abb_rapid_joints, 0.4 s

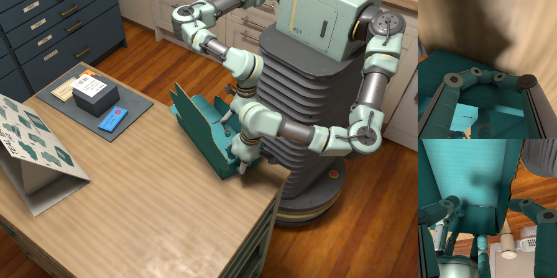R joints 87 12 -89 102 -129 100 100, 461 51 94, 10 14 -99, -77 64 1, 80, tips 0 -54 146, 38 22 147, -44 15 145. L joints 69 27 -69 92 -143 113 64, 538 101 39, 5 -15 -99, 76 65 -6, 10, tips 0 10 144, 6 4 139, -14 -17 144. Torso joints 316. Base. Camera 1103 551 1031, -44 -46 -77, -71 70 -1
T_ROB_R: MoveAbsJ [87.5,11.6,-88.7,102.0,-129.2,100.2,99.9], vmax, fine, tool0;
T_ROB_R: g_MoveTo 80.3;
T_ROB_R: Set_thumb [0.0,-54.2,146.1];
T_ROB_R: Set_index [37.9,21.8,146.5];
T_ROB_R: Set_middle [-44.1,15.1,145.3];
T_ROB_L: MoveAbsJ [69.4,27.3,-69.4,92.2,-143.2,112.6,64.2], vmax, fine, tool0;
T_ROB_L: g_MoveTo 10.4;
T_ROB_L: Set_thumb [0.0,9.7,143.7];
T_ROB_L: Set_index [6.3,3.9,139.2];
T_ROB_L: Set_middle [-14.2,-17.3,144.2];
Set_torso [315.6];
Set_base [0.0,0.0,0.0];

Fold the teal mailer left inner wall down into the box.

T_ROB_R: MoveAbsJ [87.0,9.9,-88.3,102.0,-131.5,101.6,106.9], vmax, fine, tool0;
T_ROB_R: g_MoveTo 80.0;
T_ROB_R: Set_index [38.0,21.8,146.4];
T_ROB_R: Set_middle [-44.3,15.3,146.0];
T_ROB_L: MoveAbsJ [70.0,27.3,-70.6,91.2,-141.1,111.3,57.5], vmax, fine, tool0;
T_ROB_L: g_MoveTo 18.9;
T_ROB_L: Set_thumb [0.0,-14.3,126.7];
T_ROB_L: Set_index [-20.2,9.9,119.3];
T_ROB_L: Set_middle [8.8,12.7,121.7];
Set_base [0.1,0.0,0.0];
